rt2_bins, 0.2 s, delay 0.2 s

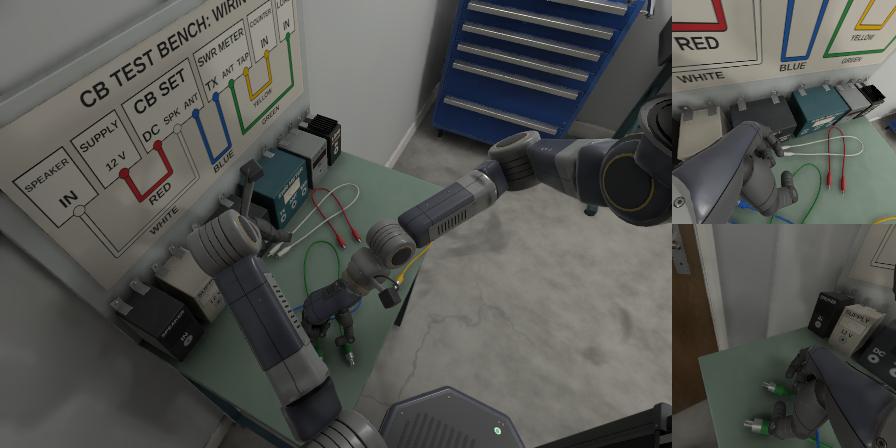R 409 25 888, -18 43 -89, 81 58 12, 22, tips 16 20 106, 17 71 108, 6 44 74, -10 40 66, -21 39 60. L 564 -85 1020, -32 -59 -74, -94 8 34, 11, tips 17 -28 106, 18 -66 108, 6 -43 74, -10 -40 66, -21 -39 60. Base. Camera 270 230 1602, 29 -53 -80, -88 -47 -1

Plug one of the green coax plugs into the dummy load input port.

0 129 126 125 123 135 128 210 128 129 128 128 128 128 128 128 128 128 128 128 128 128 128 128 128 128 128 128 128 224 128 128 128 128 128 128 128 128 128 128 128 128 128 128 128 128 128 128
